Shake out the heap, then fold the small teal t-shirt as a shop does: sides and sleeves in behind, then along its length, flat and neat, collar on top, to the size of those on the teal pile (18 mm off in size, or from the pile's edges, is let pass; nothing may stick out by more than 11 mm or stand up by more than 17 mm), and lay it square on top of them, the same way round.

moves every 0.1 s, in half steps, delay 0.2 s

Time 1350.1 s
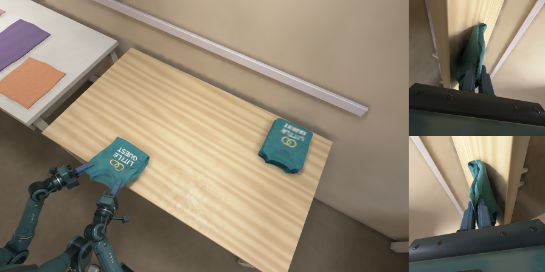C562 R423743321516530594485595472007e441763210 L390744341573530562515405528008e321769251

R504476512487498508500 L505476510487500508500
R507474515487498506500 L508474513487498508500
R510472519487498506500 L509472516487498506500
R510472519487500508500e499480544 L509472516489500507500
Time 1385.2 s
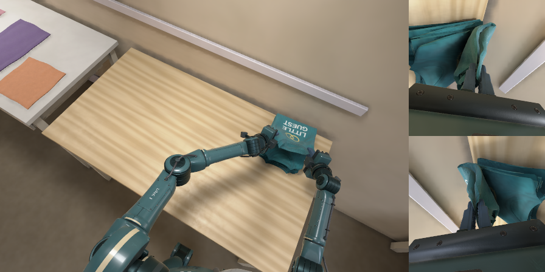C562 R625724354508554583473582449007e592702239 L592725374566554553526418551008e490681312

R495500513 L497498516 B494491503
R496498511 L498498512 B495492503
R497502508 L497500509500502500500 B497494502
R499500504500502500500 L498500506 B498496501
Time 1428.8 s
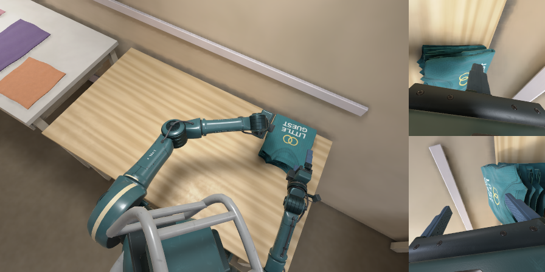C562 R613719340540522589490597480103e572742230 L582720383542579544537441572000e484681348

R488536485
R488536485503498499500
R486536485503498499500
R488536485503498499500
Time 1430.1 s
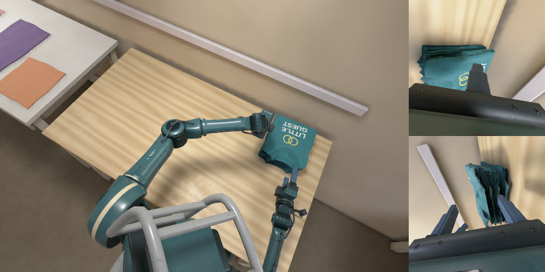C562 R606737332537517591492598484080e563745213 L582720383542579544537441572000e484681348

R538474490481504510500 L509490486
R535476491481504510500e542488519 L509492486499502502500
R533474490481504510500e541486521 L507492487497502501500
R534474489481502510500e546482520 L507492487497502501500
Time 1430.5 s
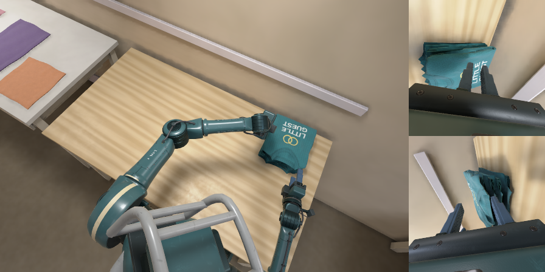C562 R613732330537531587485595473047e572742215 L583718381542580543539442571026e486680347

R534474489481502510500 L507492487499502502500
R538474490481504510460 L510490484499504502530
R544474494481506512500 L513490481499506502500
R553476500478506515500 L514490477500506500500
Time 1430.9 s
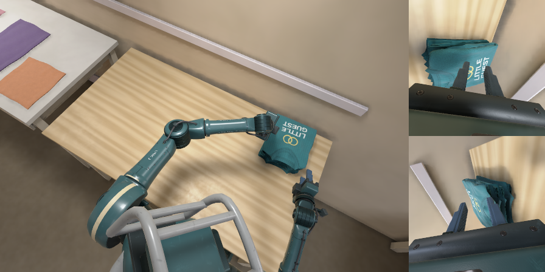C562 R620727327536546581478589460034e582738220 L585716378542581541541443571031e488679347

R559478502476506515500 L515492476500506500500
R559478500478506515500 L517492476499508502500
R558478499477508517500 L517492476499508502500
R559476500477508517500 L518492474499508502500
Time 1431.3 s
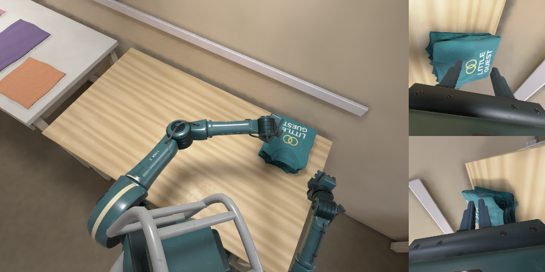C562 R632722327534562571466578448000e594730230 L588715373543582539545443569060e490678345

R557474501477508517500 L516492474499508502500
R553476500479506516500 L515492476499506502500
R532486499488504509500 L509494486500504500500
R511496500495502502500 L504498495
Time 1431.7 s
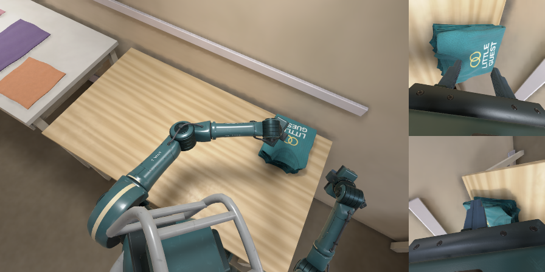C562 R644717327529577557454563438000e603718241 L592713367544582536549444567060e493677343

R500500500
hold
B500500501
B500500511
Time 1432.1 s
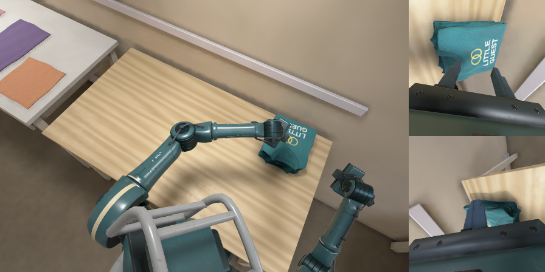C562 R646716327529579555453561437000e604716242 L592712367544582536550444566060e493677343

B500500528
B500500545
B500500552
B500500548
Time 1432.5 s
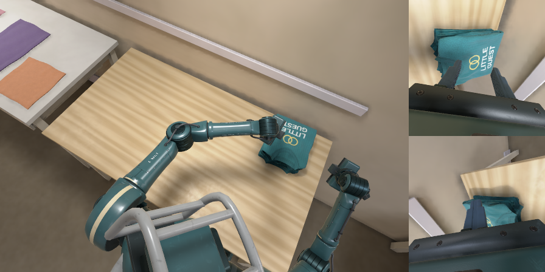C562 R639716338524578557457562434000e603716250 L583713374542582539545444570060e486677343

B500500535
B500500516
hold
hold
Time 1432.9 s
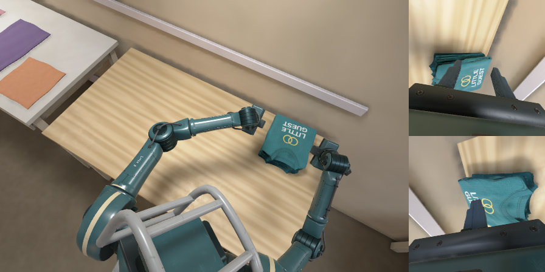C562 R627716354518579559465561429000e602716262 L567713383538582543537444574060e474677342

hold
hold
R507520492 L500500500
R517542483499502497500
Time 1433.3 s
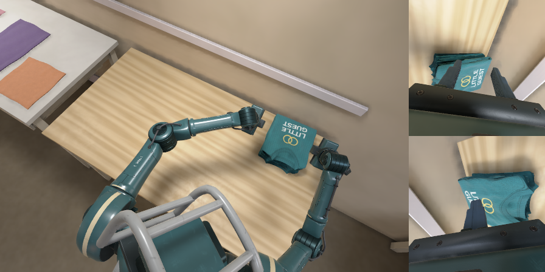C562 R628716353519578559464562430000e602716262 L568713383538582543537444574060e475677342

R520552479499504497500
R520550479499504497500
R518550479
R517548481499502497500
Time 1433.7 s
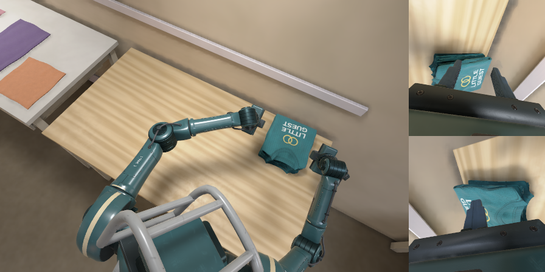C562 R632726349521579558464561430000e601720255 L568713383538582543537444574060e475677342

R510536489
R503522497500502500500
R500516500
R500516500
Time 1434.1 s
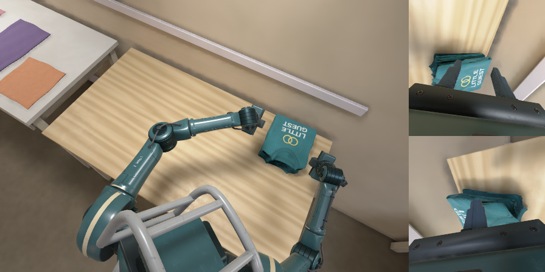C562 R634733347522579558464562430000e601723251 L568713383538582543537444574060e475677342

R500516500
R497518501
R497518501
R500516500
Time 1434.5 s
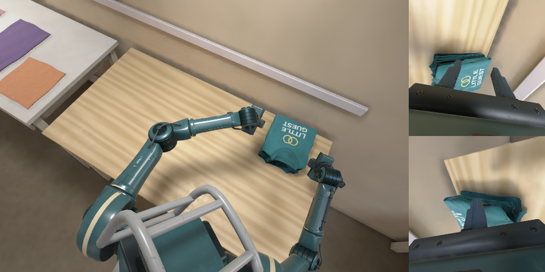C562 R634737347522579558464562430000e600724250 L568713383538582543537444574060e475677342

R500516500
R498516499
R496510501
R494504504
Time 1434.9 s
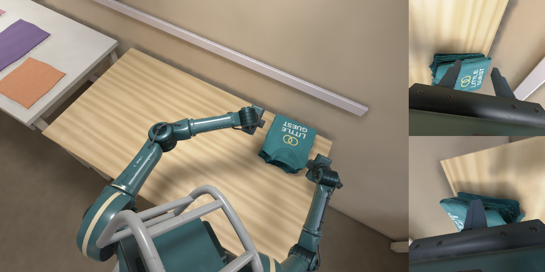C562 R634741347522579558463561430000e599725249 L568713383538582543537444574060e475677342

R494502504
R494502504
R492502504
R492502504
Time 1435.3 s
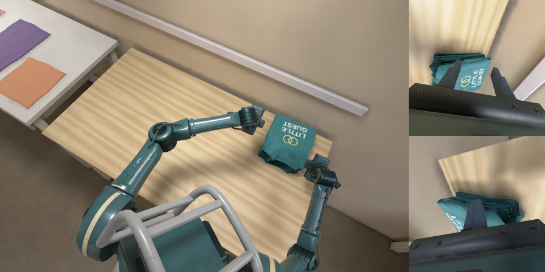C562 R632741347522579558464561430000e599725250 L568713383538582543537444574060e475677342

R492502504
R492502504
R492502504
R495502502
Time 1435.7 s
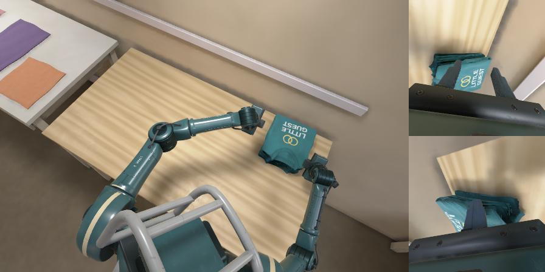C562 R631742348522579558463562430000e598726250 L568713383538582543537444574060e475677342

R495502502
R494504504
R492504504
R494502504
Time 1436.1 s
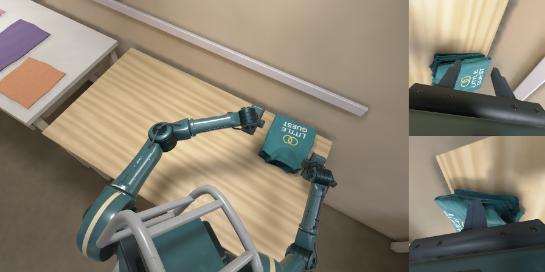C562 R630742349522579558463562430000e597726251 L568713383538582543537444574060e475677342

R495502502
R495502502e492506506
R492502504
R492502504
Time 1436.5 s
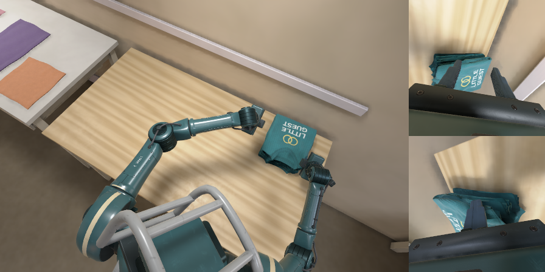C562 R628743350522579558463562430000e597727251 L568713383538582543537444574060e475677342

R492500504
R494502504
R497502503
hold
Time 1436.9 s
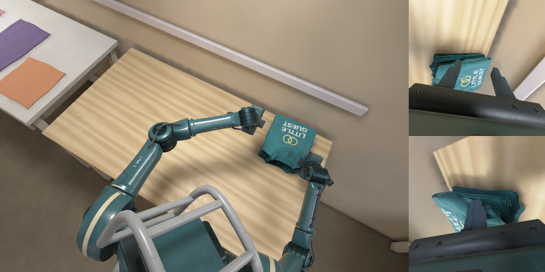C562 R627743350522579558464562430000e596727252 L568713383538582543537444574060e475677342

hold
R500498500
R500496500
R503492499
R503492499
R505492498
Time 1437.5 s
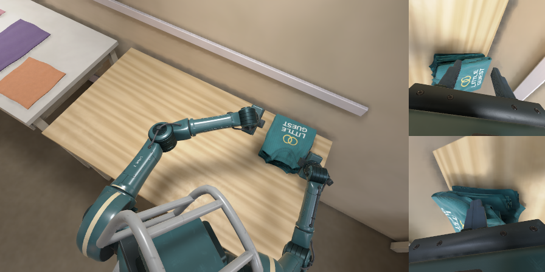C562 R627742350522579558463561430000e596727252 L568713383538582543537444574060e475677342

R508492496
R510492495
R510492495
R510492495
